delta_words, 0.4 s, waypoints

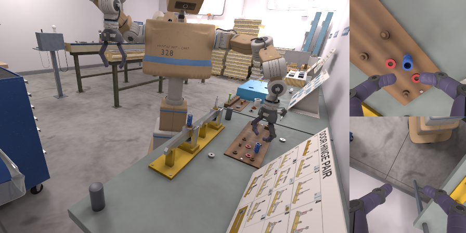R -266 164 866, 0 100 0, 99 0 -14, 50, tips 0 -33 146, 0 33 147. L 414 405 710, 0 100 1, 26 1 -96, 32, tips 0 24 130, 0 -24 131. Base. Camera 1311, 3 42 91, 100 -8 0

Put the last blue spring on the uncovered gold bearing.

R right 0 open 1t500499499i500500500 L down 43 away 1 tipaway 0 open 1t500500500i500500500 B500500500
